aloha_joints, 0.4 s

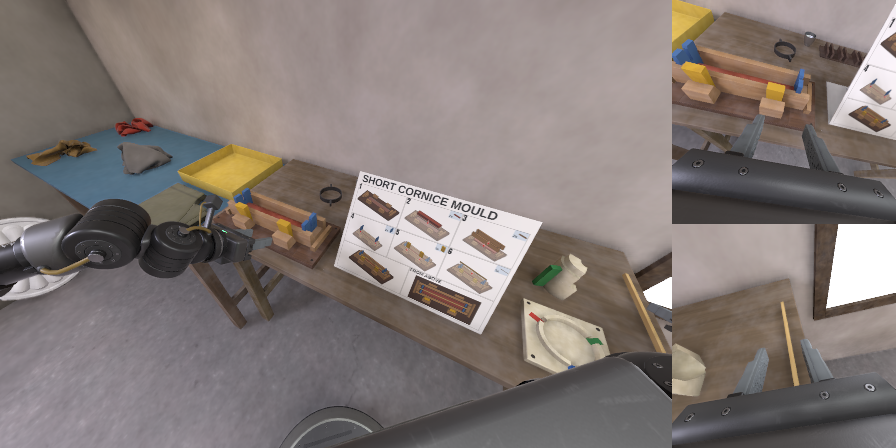R joints 54 115 -128 94 35 -11 -69, 176 -844 68, 63 -54 -55, -65 -76 -1, 46. L joints 82 40 -85 125 -48 -36 -63, 554 88 167, 59 -52 -61, -66 -75 0, 54. Torso joints 739. Base. Camera 130 -20 589, 70 -16 -69, -23 -97 0
[1.438, 0.700, -1.479, 2.184, -0.843, -0.634, -1.104, 0.49, 0.935, 2.011, -2.243, 1.647, 0.611, -0.196, -1.199, 0.42, 0.739, 0.000, 0.000, 0.000]

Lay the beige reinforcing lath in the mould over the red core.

[1.438, 0.699, -1.480, 2.185, -0.845, -0.635, -1.102, 0.49, 0.976, 1.955, -2.318, 1.589, 0.642, -0.217, -1.178, 0.42, 0.739, 0.000, 0.000, 0.000]
